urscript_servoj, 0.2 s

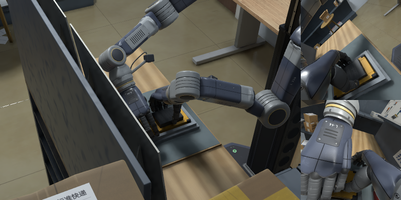R joints 4 59 -57 42 94 -73 -52, 528 69 62, -32 20 -92, 21 97 14, 68, tips 17 5 125, 21 88 126, 4 88 125, -12 89 122, -27 90 109. L joints 3 29 -15 85 45 -101 -66, 453 46 60, 0 0 -100, 1 100 0, 51, tips 16 -14 124, 20 -80 125, 3 -80 125, -13 -80 122, -28 -75 109. Torso joints 641. Base. Camera 977 917 1020, -35 -66 -66, -89 45 1
servoj([0.0748, 1.0356, -0.9908, 0.7252, 1.6487, -1.2678, -0.9029]) # right
rq_move(75) # right
set_thumb([0.017, 0.005, 0.125]) # right
set_index([0.021, 0.088, 0.126]) # right
set_middle([0.004, 0.088, 0.125]) # right
set_ring([-0.012, 0.089, 0.122]) # right
set_little([-0.027, 0.090, 0.109]) # right
servoj([0.0603, 0.5078, -0.2695, 1.4912, 0.7799, -1.7660, -1.1520]) # left
rq_move(119) # left
set_thumb([0.016, -0.014, 0.124]) # left
set_index([0.020, -0.080, 0.125]) # left
set_middle([0.003, -0.080, 0.125]) # left
set_ring([-0.013, -0.080, 0.122]) # left
set_little([-0.028, -0.075, 0.109]) # left
set_torso([0.641])
set_base([0.000, 0.000, 0.0000])

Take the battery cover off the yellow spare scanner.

servoj([0.0766, 1.0011, -0.9817, 0.7082, 1.6581, -1.2502, -0.9558]) # right
rq_move(71) # right
set_thumb([0.006, 0.003, 0.124]) # right
set_middle([0.004, 0.087, 0.125]) # right
set_ring([-0.013, 0.089, 0.122]) # right
servoj([0.0597, 0.5110, -0.2679, 1.4955, 0.7814, -1.7700, -1.1438]) # left
rq_move(158) # left
set_thumb([0.019, -0.053, 0.113]) # left
set_index([0.020, -0.058, 0.121]) # left
set_middle([0.004, -0.066, 0.122]) # left
set_ring([-0.013, -0.074, 0.121]) # left
set_little([-0.027, -0.075, 0.109]) # left
set_torso([0.640])
set_base([0.000, 0.000, 0.0001])
